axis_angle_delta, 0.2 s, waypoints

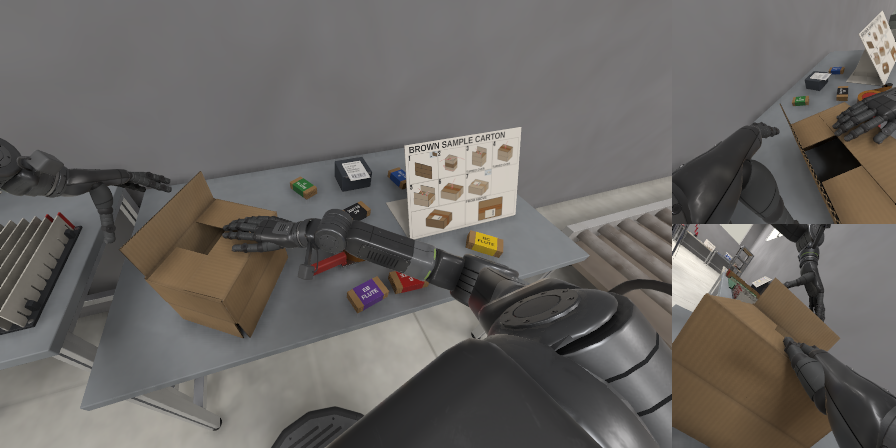R 499 -101 139, 36 31 -88, 63 62 47, 25, tips 55 104 74, 24 139 102, 4 148 106, -17 139 103, -37 117 92. L 620 88 274, -22 -21 -95, -70 71 0, 96, tips 8 29 114, 24 -124 115, 4 -148 107, -17 -140 103, -31 -110 98. Base. Head -32 46. Camera 63 -43 670, 58 -37 -73, -53 -85 1

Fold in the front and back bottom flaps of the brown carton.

right position: -0.4 -0.1 -2.2; rotation: -0.46 0.89 0.02 5.3; gripper: 1.1; index: 0.0 -1.1 1.0; middle: 0.0 -0.4 0.5; ring: 0.1 -1.0 0.8; little: 0.0 -0.7 0.5
left position: -1.2 -1.3 -1.5; rotation: -1.00 0.00 -0.02 0.1; thumb: 0.0 0.1 -0.1; index: 0.0 -0.1 -0.1; middle: 0.0 0.1 0.0; little: 0.0 0.0 0.0
base: 0.0 0.0 0.0
head: 0.1 0.0
